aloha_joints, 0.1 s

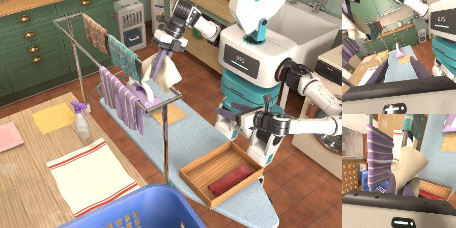R joints 131 -4 -97 36 -78 97 134, 606 -37 1337, 48 -4 -88, -87 7 -48, 16. L joints 86 75 -76 104 -23 67 99, 410 159 1194, -3 -95 -31, -98 9 -17, 79. Torso joints 398. Base. Camera 1276 843 2102, -49 -58 -66, -76 65 -1
[1.505, 1.301, -1.329, 1.823, -0.397, 1.172, 1.730, 0.62, 2.281, -0.064, -1.701, 0.634, -1.364, 1.686, 2.335, 0.13, 0.398, 0.000, 0.000, 0.000]

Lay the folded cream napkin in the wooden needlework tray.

[1.505, 1.302, -1.329, 1.825, -0.398, 1.171, 1.730, 0.62, 2.312, -0.058, -1.692, 0.647, -1.364, 1.695, 2.344, 0.10, 0.398, 0.000, 0.000, 0.000]
